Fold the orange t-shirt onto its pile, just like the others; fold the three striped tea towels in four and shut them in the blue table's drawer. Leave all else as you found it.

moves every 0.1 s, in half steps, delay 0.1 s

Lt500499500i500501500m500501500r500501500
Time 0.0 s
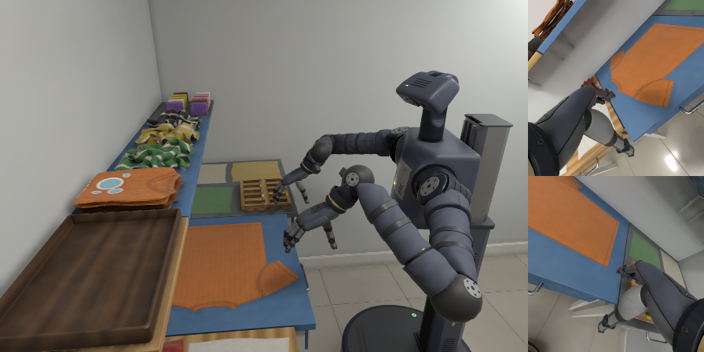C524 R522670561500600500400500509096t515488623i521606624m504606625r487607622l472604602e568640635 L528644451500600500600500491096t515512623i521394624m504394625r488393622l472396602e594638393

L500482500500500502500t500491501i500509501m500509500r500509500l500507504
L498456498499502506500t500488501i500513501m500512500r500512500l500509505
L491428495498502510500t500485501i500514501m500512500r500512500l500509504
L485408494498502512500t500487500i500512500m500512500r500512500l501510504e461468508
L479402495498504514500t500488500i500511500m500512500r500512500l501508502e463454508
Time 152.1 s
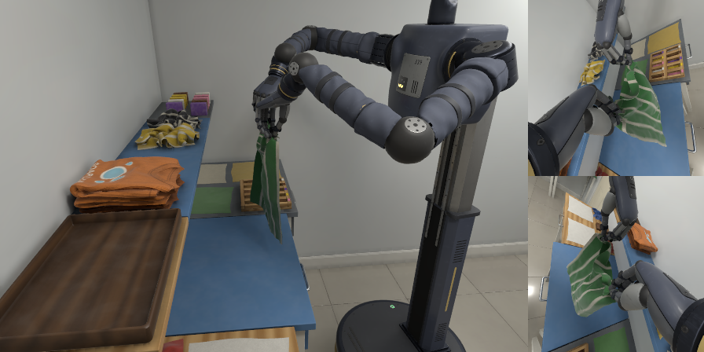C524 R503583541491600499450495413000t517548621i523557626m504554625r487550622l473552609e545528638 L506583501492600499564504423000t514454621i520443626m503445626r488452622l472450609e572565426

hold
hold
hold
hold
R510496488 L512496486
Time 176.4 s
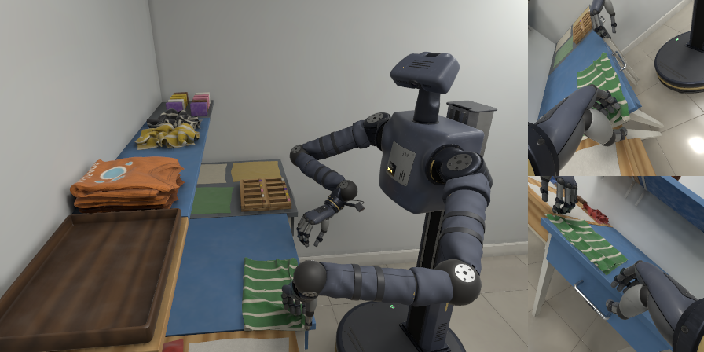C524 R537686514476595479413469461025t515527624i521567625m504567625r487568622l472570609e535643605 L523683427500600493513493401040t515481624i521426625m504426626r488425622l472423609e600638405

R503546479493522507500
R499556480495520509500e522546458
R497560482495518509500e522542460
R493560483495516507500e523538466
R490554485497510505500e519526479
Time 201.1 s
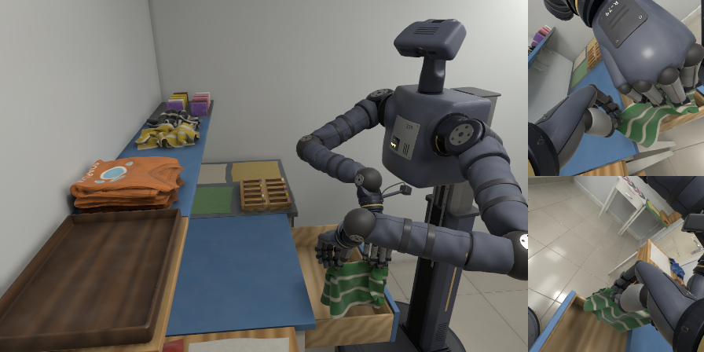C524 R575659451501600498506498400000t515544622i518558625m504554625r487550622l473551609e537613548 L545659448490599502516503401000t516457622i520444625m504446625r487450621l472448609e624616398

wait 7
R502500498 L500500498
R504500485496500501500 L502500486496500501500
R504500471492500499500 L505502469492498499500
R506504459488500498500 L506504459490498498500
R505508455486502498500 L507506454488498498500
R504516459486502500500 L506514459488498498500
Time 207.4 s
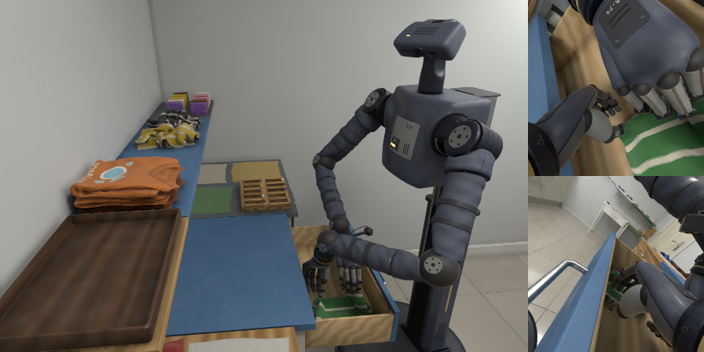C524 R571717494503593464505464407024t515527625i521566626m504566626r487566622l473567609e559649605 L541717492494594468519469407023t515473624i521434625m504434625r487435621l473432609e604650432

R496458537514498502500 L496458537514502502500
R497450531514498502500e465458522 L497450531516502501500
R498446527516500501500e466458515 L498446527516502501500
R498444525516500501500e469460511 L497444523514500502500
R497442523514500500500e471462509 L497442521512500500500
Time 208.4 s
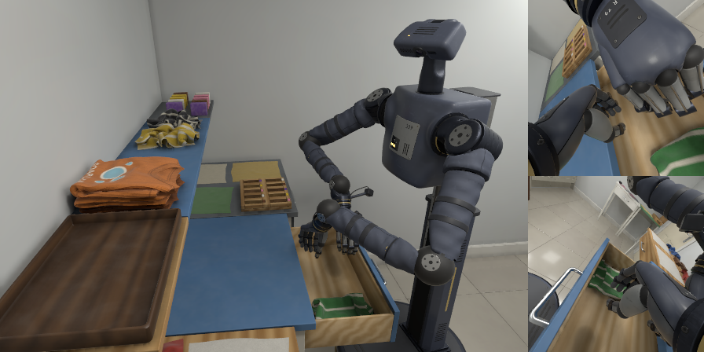C524 R569690509501599486505486401022t515529624i522565626m504565625r487566622l473568609e545630616 L539690506491599490518492402022t515472624i521435625m504435625r487434622l473432609e600647431

R499470504 L501472504
R500484500502500500500 L500484502502500500500
hold
R500500500
hold
R500500500
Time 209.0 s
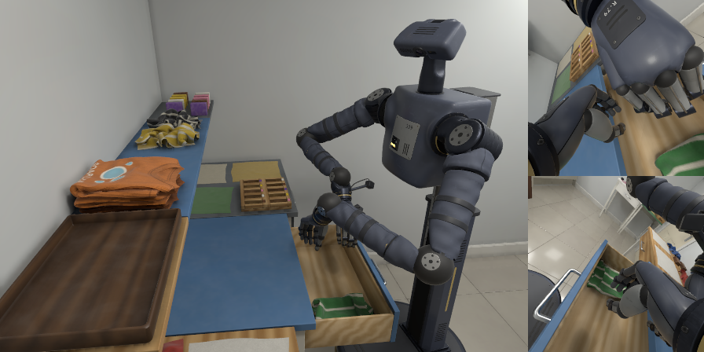C524 R569683511501600490505490401022t515529624i522565626m504565625r487566622l473568609e542626615 L539683508491599494517496402022t515472624i521435625m504435625r487434622l473432609e599646430

hold
R500496500 L500496500
R500486500e498484498 L500486500e500486500
R500470500e498468498 L500470500e500468500
R502458500e500458498 L500458500e500458500
R502450500e498456498 L500450500e498456498
R500450500e498456500 L500450500e498458498
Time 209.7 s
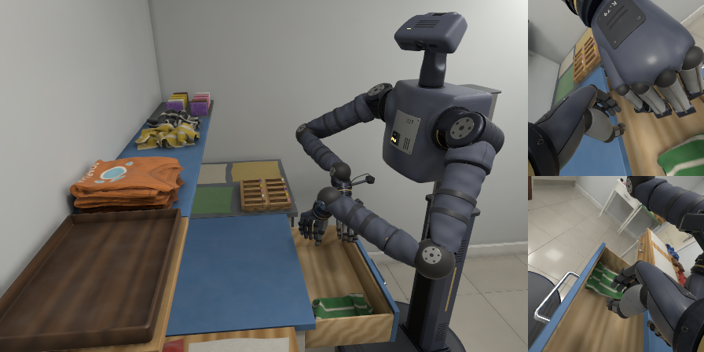C524 R569678511501600490505490401022t515529624i522565626m504565625r487566622l473568609e542620615 L539678508490599494517496402022t515472624i521435625m504435625r487434622l473432609e599640430

R498458500e500460500 L500458500e500460500
R500460500e500460500 L500462500e500460500
R500462500e500460498 L500462500e500460500
R500462500e500460500 L500462500e502460500
R500460500e500460500 L500460500e502460500
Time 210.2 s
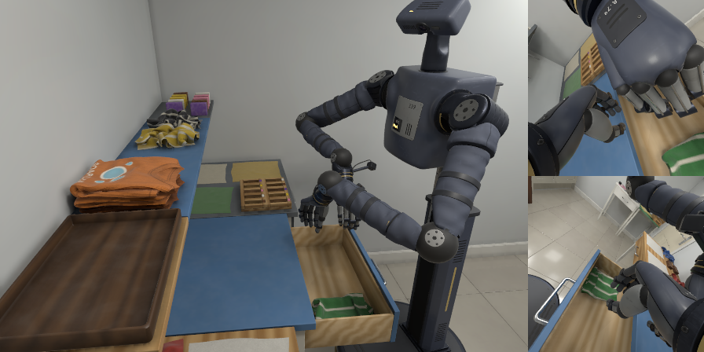C524 R569664511501599490505490401022t515529624i522565626m504565625r487566622l473568609e541608615 L539665508490599494517496402022t515472624i521435625m504435625r487434622l473432609e598629430

R500460500e500460500 L500460500e500460500
R500468500e502464500 L500468500e502462500
R500482500e504476499 L500482500e504472501
hold
hold
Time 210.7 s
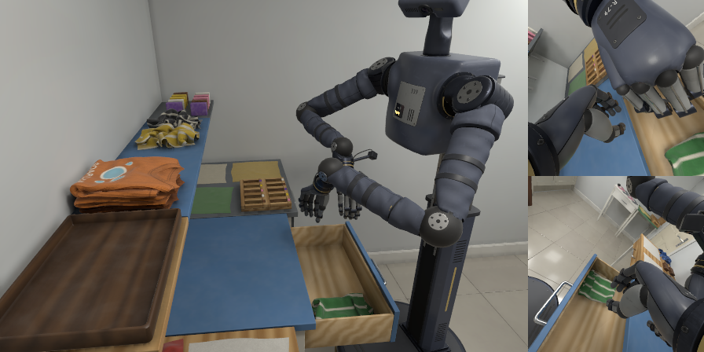C524 R569656511501600490505490401022t515529624i522565626m504565625r487566622l473568609e542598615 L539656508491599494518496402022t515472624i521435625m504435625r487434622l473432609e599618430

hold
L500498500
hold
B500500498
B500500492
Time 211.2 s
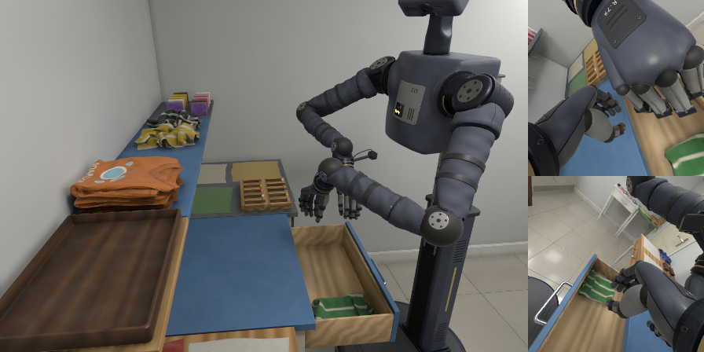C524 R569656511501600490505490401022t515529624i522565626m504565625r487566622l473568609e542598615 L539656508491599494517496402022t515472624i521435625m504435625r487434622l473432609e599618430

B500500483
B500500473
L500500502500502500500 B500500464
R501500504 B500500456
L500498502 B500500449
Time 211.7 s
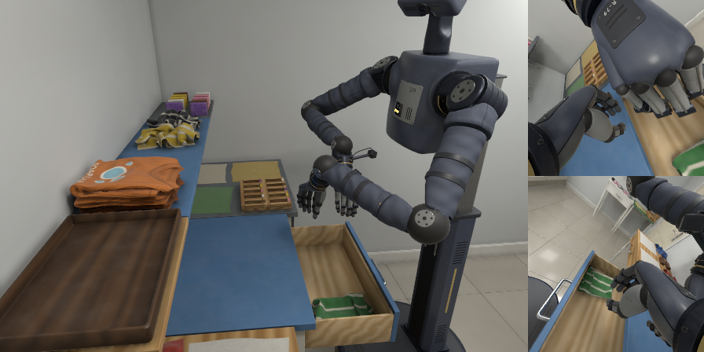C524 R567656516500600490498490401022t515529624i522565626m504565625r487566622l473568609e549598622 L538656516490599495509496400022t515472624i521435625m504435625r487434622l473432609e591618433

B500500443
L500500502 B500500437
L500500502 B500500432
B500500427
B500500424
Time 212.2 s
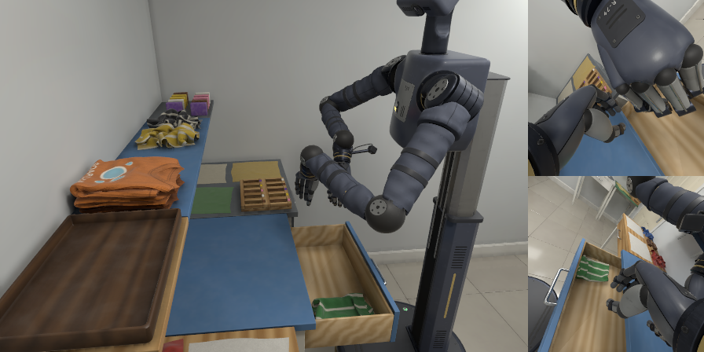C524 R565656532498600490475490404022t515529624i522565626m504565625r487566622l473568609e572598640 L536656539489599498486496401022t515472624i521435625m504435625r487434622l473432609e569618446

B500500422
B500500421
B500500420
B500500421
B500500422
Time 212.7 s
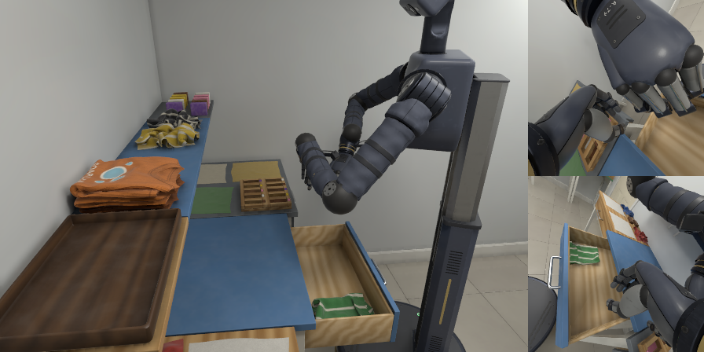C524 R569656554495599491447490416022t515529624i522565626m504565625r487566622l473568609e607598655 L543656569489599501457496410022t515472624i521435625m504435625r487434622l473432609e547618471

B500500425
B500500430
B500500435
B500500440
B500500446
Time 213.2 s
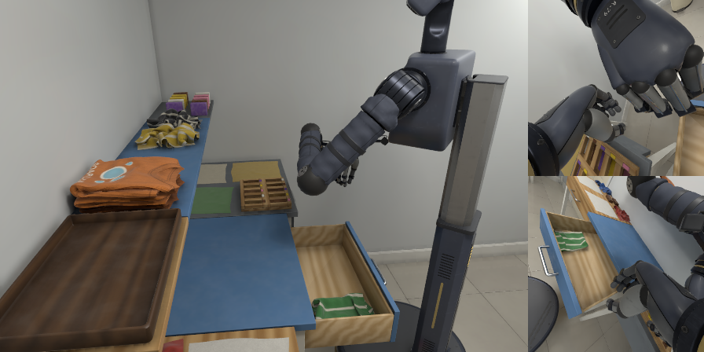C524 R577656572493599493426490433022t515529624i522565626m504565625r487566622l473568609e642598658 L556656594490599504434496425022t515472624i521435625m504435625r487434622l473432609e533618498

B500500454
B500500462
B500500470
L498500498 B500500478
B500500487
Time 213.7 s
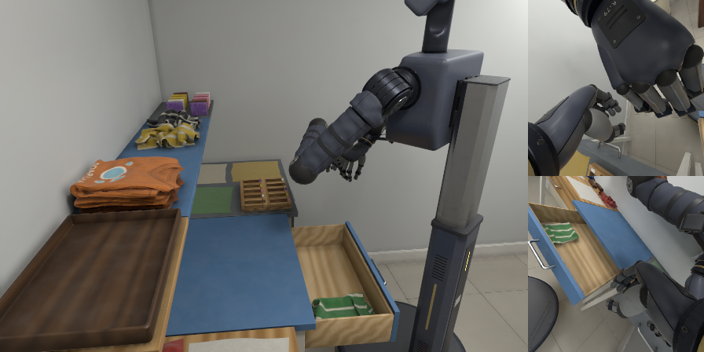C524 R585656582492599494416490447022t515529624i522565626m504565625r487566622l473568609e663598656 L568656606490599506422496438022t515472624i521435625m504435625r487434622l473432609e528618516

R498500498 L498500498 B502500496
B511500500
B526500501
B540500501
B549500500
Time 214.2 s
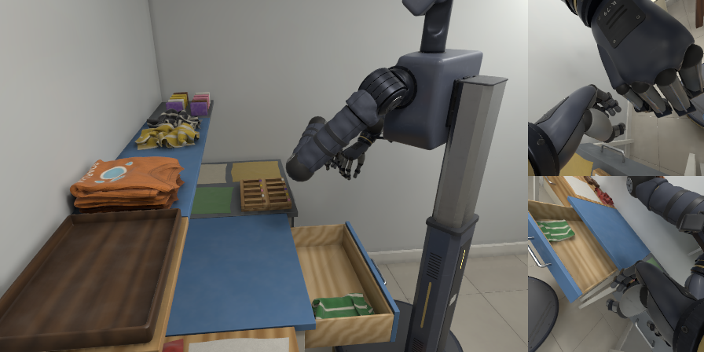C524 R583655585491599495415490449022t515529624i522565626m504565625r487566622l473568609e662598659 L567655610490599507421496439022t515472624i521435625m504435625r487434622l473432609e524618523

B553500500
B551500500
B544500500
B531500500
B515500500
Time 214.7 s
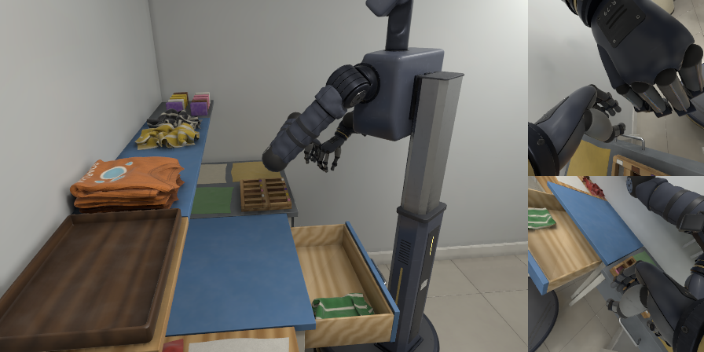C524 R564656607492600494415490449022t515529624i522565626m504565625r487566622l473568609e644598679 L547656632491599506421496439022t515472624i521435625m504435625r487434622l473432609e507618543

B504500503
R507496493 B500500512
B499500523
B499500533
L494502501500498500500 B500500543
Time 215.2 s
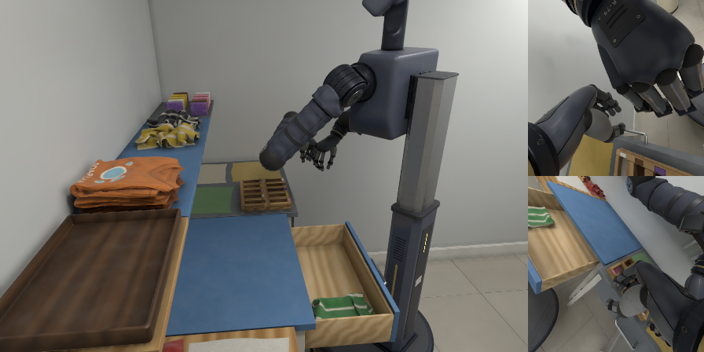C524 R560655608492599494417490446022t515529624i522565626m504565625r487566622l473568609e637598683 L543656632490599506423496437022t515472624i521435625m504435625r487434622l473432609e505618542

B500500552
R499500496500498500500 B500500559
L501498496 B500500565
B500500570
B500500574
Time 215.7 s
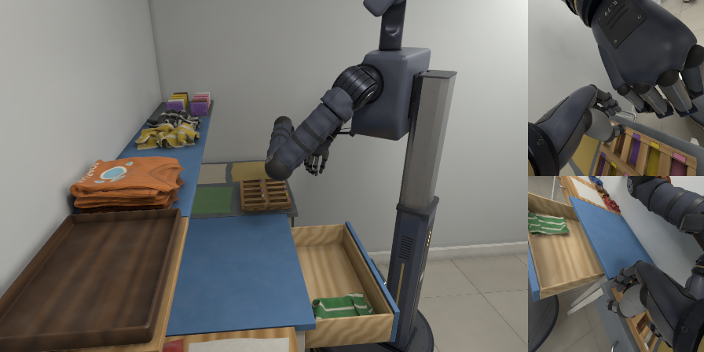C524 R551656596493599492430490429022t515529624i522565626m504565625r487566622l473568609e611598685 L529656616489599503438496422022t515472624i521435625m504435625r487434622l473432609e511618520

B500500577
B500500578
B500500577
B500500575
B500500571
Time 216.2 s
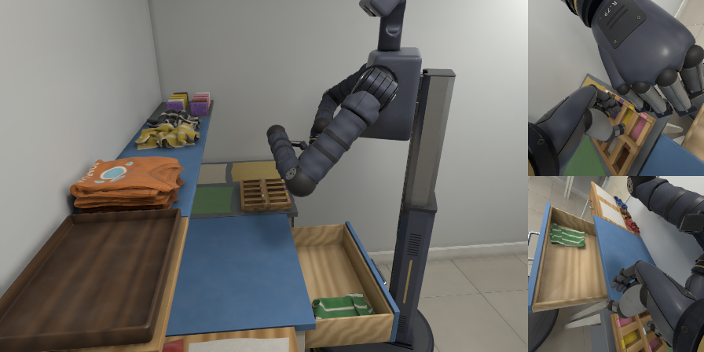C524 R543656576496599491454490412022t515529624i522565626m504565625r487566622l473568609e574598679 L516656589489599500464496407022t515472624i521435625m504435625r487434622l473432609e527618492

B500500566
B500500559
B500500552
B500500544
R500498502 B500500534
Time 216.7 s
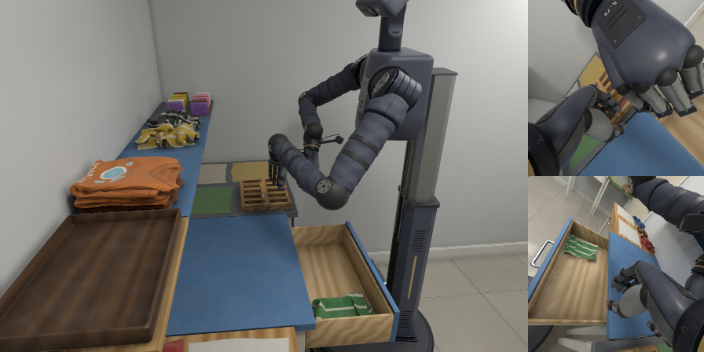C524 R541656559498600490476490403022t515529624i522565626m504565625r487566622l473568609e546598666 L512656565489599498487496401022t515472624i521435625m504435625r487434622l473432609e546618473

L500500502 B500500524
B500500514
R500500502 L501500504
hold
hold
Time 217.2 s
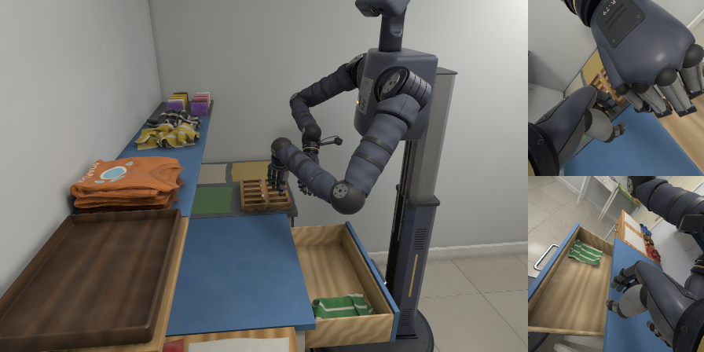C524 R542656553499600490484490402022t515529624i522565626m504565625r487566622l473568609e538598661 L512656557489599497496496400022t515472624i521435625m504435625r487434622l473432609e553618468

hold
R500500500
hold
hold
R489484518500504502500t500496500i499504500m500504500r500504500l499504500 L491484491500496500500t500504500i500496500m500496500r500496500l500496500
R475468536500506502500 L479468483500490502500
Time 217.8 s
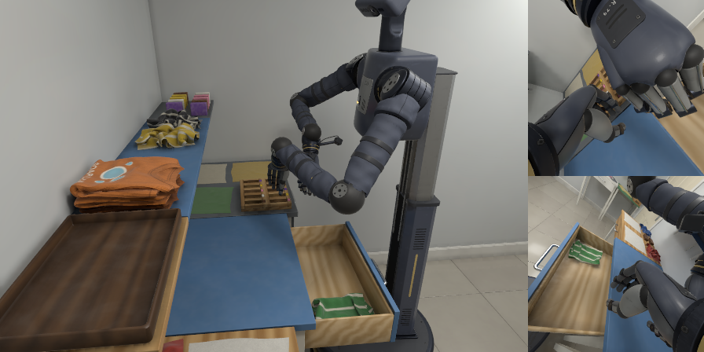C524 R542656553499599490484490402022t515529624i522565626m504565625r487566622l473568609e538598661 L512656557489599497495496400022t515472624i521435625m504435625r487434622l473432609e553618468

R463454548500508502500i500503500l500503500 L468454477500484502500
R454446556502510502500 L463444471498482502500
R448442555503512504500 L463440471499482504500
R445440549503512504500t500498500i500502500m500502500r500502500l500502500 L461440472501480504500t500502500i500498500m500498500r500498500l500498500
R444440545502512502500 L461440474500480502500
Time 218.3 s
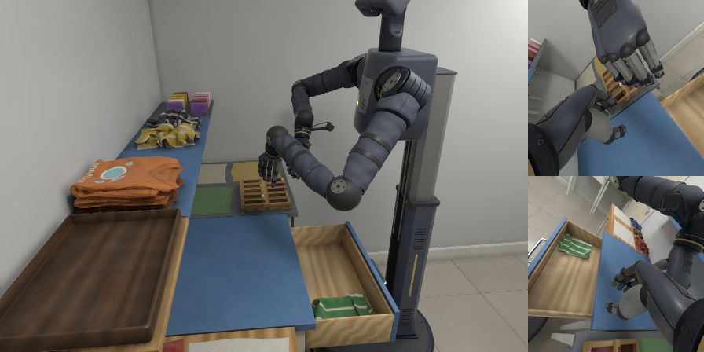C524 R532644565496600491477490403029t515525624i521569626m504569625r487570622l473572609e541585673 L505644551488599495508496400029t515475624i521431625m504431625r487430622l473428609e550614464

R441440539502510502500t500498500 L464440477500482502500
R439438536502510502500 L466438479502482502500r500499500
R436436532504510501500 L468436479502480502500
R432436531504510501500 L469434481502480502500
R429436527502510502500e499452508 L469434481502482502500
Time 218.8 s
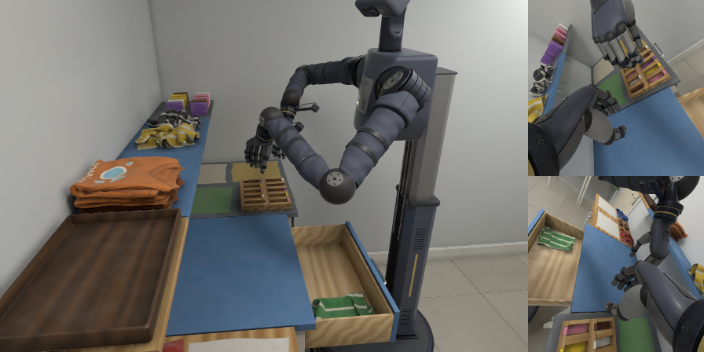C524 R514626578493600494466492406033t515523624i521571626m504571625r487571622l473573609e544570681 L494626544487599494528498404033t515477624i521429625m504429625r487428622l473426609e545607462

R427438526503510504500e494458499 L467436483502482502500
R427440524505508503500 L467440485502480502500
R426442518504508501500 L463444485502480500500
R423446514502510502500 L459448486502482500500
R420454508500510502500 L456454489502484502500
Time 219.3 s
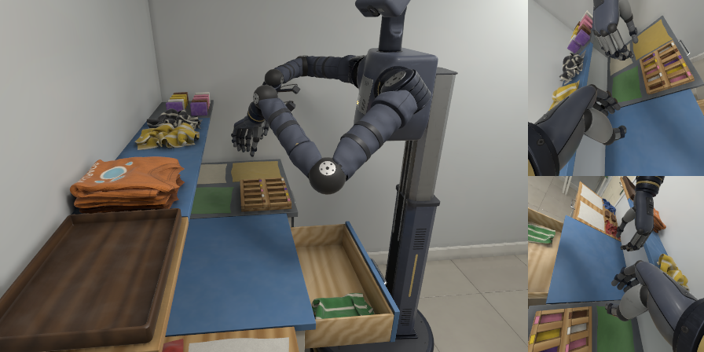C524 R494608585491600498458494409033t515523624i521571626m504571625r487571622l473573609e542560680 L484608539487599494546500411033t515477624i521429625m504429625r487428622l473426609e538600463

R418460507500508502500 L452460489502486502500
R416464505501508504500 L446464490504488501500
R413466503501508504500e468486466 L440466491504490501500
R411468502498506502500e466486461 L436468490504490501500
R411470500498506502500e463488455 L431470488505490503500
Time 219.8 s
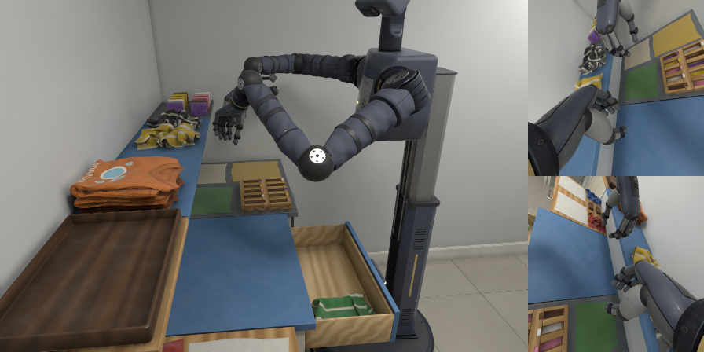C524 R471597587489599499451494413033t515523624i521571626m504571625r487571622l473573609e534556673 L470597537487599495557503418033t515477624i521429625m504429625r487428622l473426609e531592467

R415476497501506504500e467492457 L434476490504492501500
R422480496501506504500 L440480491504494501500
R437486496498506502500 L450486494504494501500
R455492497498504502500 L463490496502494502500
R477494497 L482494499
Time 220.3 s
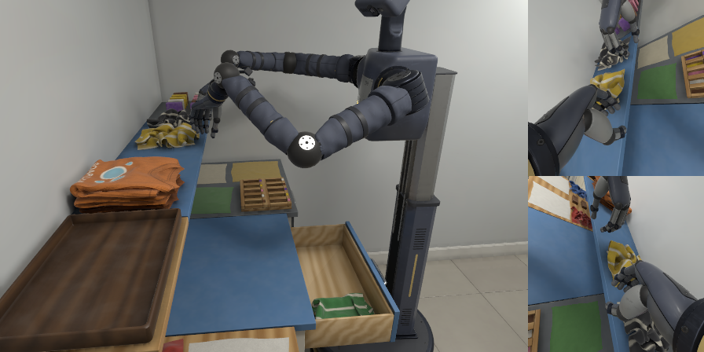C524 R448591587487599499447492416033t515523624i521571626m504571625r487571622l473573609e525554660 L452591535487599499563507422033t515477624i521429625m504429625r487428622l473426609e525586473

R494498499 L496496501
hold
hold
L493502505505506503500t500505500i500495500m500495500r500496500l500495500
L483502509509512505500t500514500i500487500m500487500r500488500l500487500
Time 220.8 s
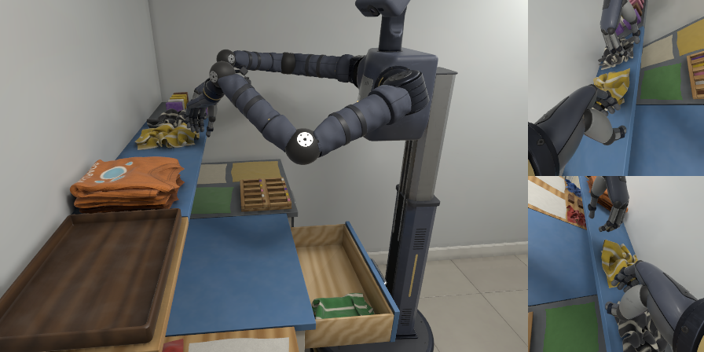C524 R445590586486599499446491416033t515523624i521571626m504571625r487571622l473573609e523554658 L450590534486599499564508423033t515477624i521429625m504429625r487428622l473426609e524585475

L478502514511518504500r500488500
L476502516513522506500i500492500
L476504518513522508500
L476506518513522506500
L476508518513522506500
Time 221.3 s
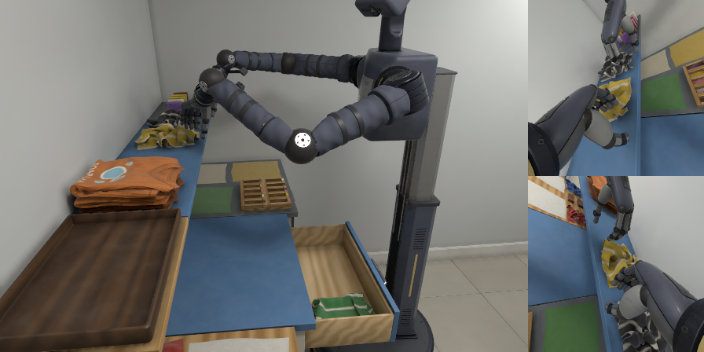C524 R445590586486599499446491416033t515523624i521571626m504571625r487571622l473573609e524555658 L444591538483598510551518416059t515490624i521416625m504416625r487416622l473413609e523586478

L478508518515522508500
L478510518515522508500
L479512519517520507500
L481516519517518507500
L483518519515518508500
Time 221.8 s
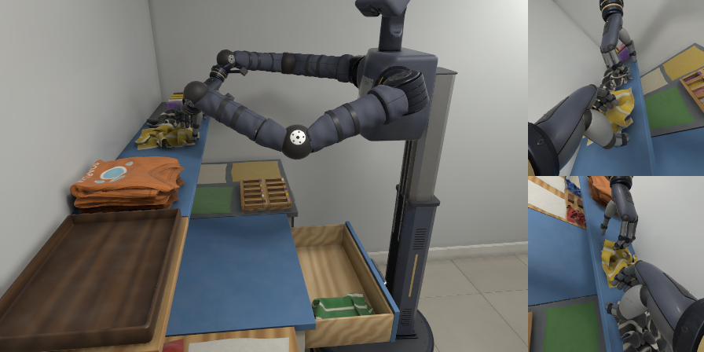C524 R445590586486599499446491416033t515523624i521571626m504571625r487571622l473573609e524555658 L437593545481593530529535411060t515491624i521416625m504416625r487415622l473413609e520585486

L488516524511514506500
L492512528507508503500
L494508527
L498506525
L499506520
